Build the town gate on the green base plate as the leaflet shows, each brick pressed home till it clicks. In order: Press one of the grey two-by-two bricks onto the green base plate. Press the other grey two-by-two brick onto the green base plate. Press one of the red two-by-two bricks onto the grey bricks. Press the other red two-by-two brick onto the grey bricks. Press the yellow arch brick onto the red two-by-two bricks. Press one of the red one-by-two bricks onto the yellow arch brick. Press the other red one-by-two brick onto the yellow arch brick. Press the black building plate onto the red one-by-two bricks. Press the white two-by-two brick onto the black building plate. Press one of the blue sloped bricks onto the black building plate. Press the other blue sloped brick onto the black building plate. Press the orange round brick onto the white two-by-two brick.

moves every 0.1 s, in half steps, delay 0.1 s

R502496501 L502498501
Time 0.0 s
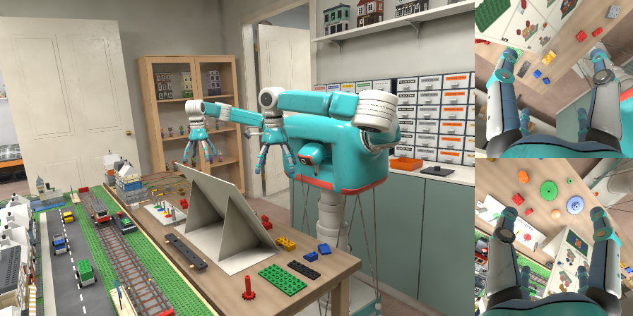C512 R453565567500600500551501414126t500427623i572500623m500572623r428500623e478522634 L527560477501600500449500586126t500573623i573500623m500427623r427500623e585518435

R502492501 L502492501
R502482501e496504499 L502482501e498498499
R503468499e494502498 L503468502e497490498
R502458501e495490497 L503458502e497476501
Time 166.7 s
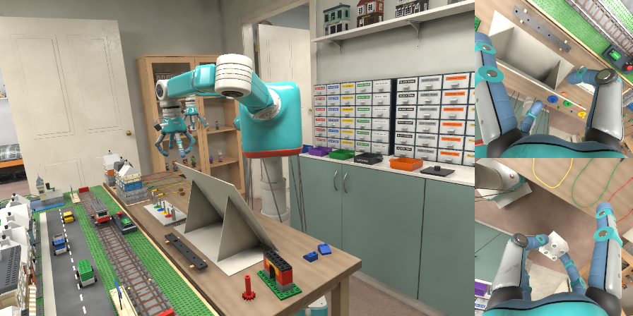C512 R429545696500600500472500596025t500480622i580500620m500519622r419500620e494497726 L444548494500600500408500461054t500533614i596500608m500466614r404500609e499489445

B498462493
B488462497
B478464484
B478465476
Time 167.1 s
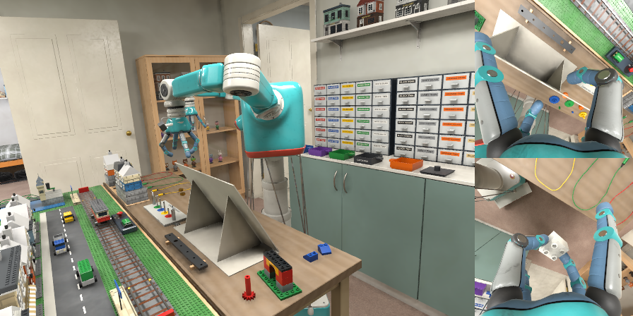C512 R429545692500600500469500595025t500480622i580500620m500519622r419500620e493497725 L451548491500600500409500458054t500533614i596500608m500466614r404500609e505489444

B488465476
B497465478
B501466490
B501467511
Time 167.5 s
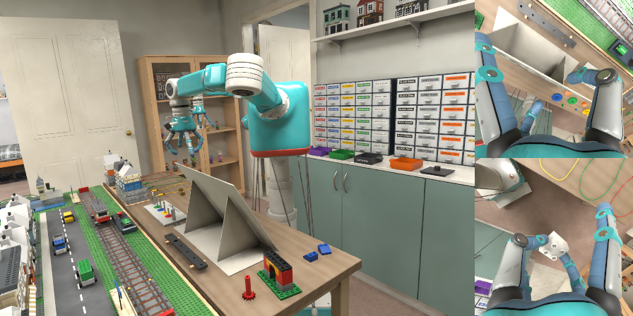C512 R439545698500600500474500596025t500480622i580500620m500519622r419500620e505497727 L451548496500600500407500463054t500533614i596500608m500466614r404500609e505489446

R509492494 B501466520
L509496497 B500467521
R498500503 L501498503 B500468525
B501469529
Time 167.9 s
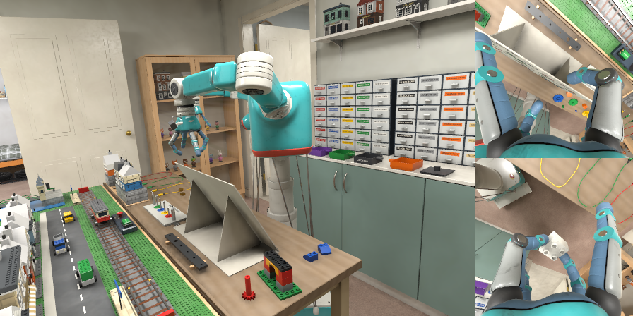C512 R434545692500600500468500595025t500480622i580500620m500519622r419500620e499497725 L458547491500600500410500457054t500533614i596500608m500466614r404500609e512489445

B501469532
R501496498 B500470539
R501496498500498500500 L503496499 B500472539
L501498498 B501474538
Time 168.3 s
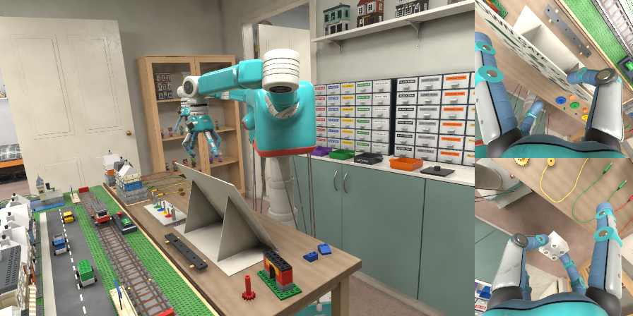C512 R423545679500600500457500590025t500480622i580500620m500519622r419500620e485497720 L471547483500600500415500447054t500533614i596500608m500466614r404500609e529489443

B501474546
B501475556
B501477555
R500498500 B502479556
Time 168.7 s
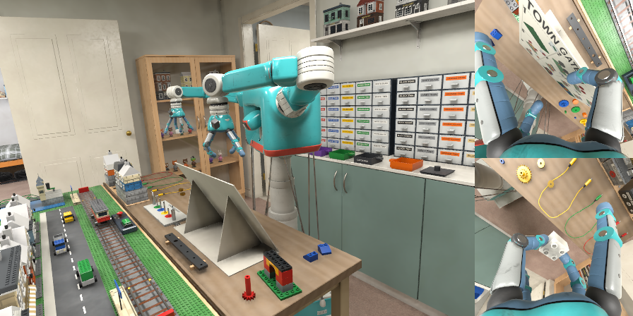C512 R412545662500600500444500583025t500480622i580500620m500519622r419500620e467497712 L488547475500600500424500435054t500533614i596500608m500466614r404500609e551489444

Rt500522487i499500500m500471482 B502480562
B502482569
L504498498 B503484570
Ri497500501 B504486570
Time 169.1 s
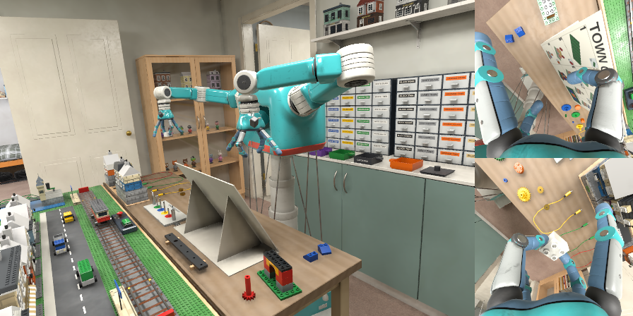C512 R401545638500600500429500571025t500481622i579500621m500519622r419500620e447497698 L511547468500600500437500422054t500533614i596500608m500466614r404500609e578489450

B504487576
R499498497 B504489581
B503491581
R500498500 B503493582
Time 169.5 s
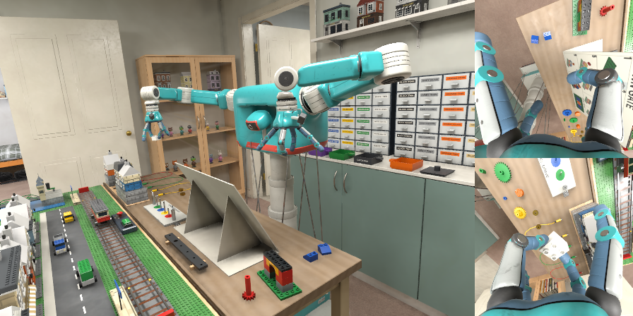C512 R394545607500600500416500554025t500481622i576500621m500519622r419500620e426497676 L539547466500600500456500410054t500533614i596500608m500466614r404500609e607489462

B503495584
B503498585
L501498498 B502500588
B501502588
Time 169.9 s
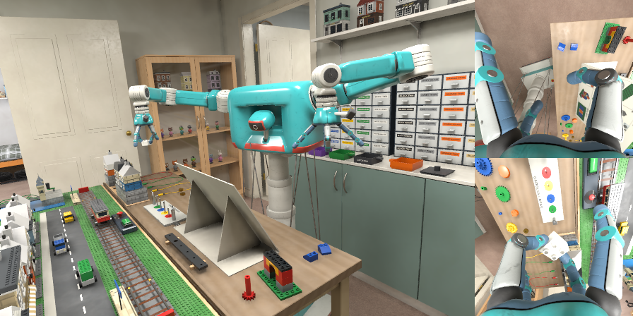C512 R394545571500600500405500531025t500481622i576500621m500519622r419500620e408497646 L569547469500600500479500402054t500533614i596500608m500466614r404500609e636489483

B501505587
B502507586
R501498498 B502509587
B501512586
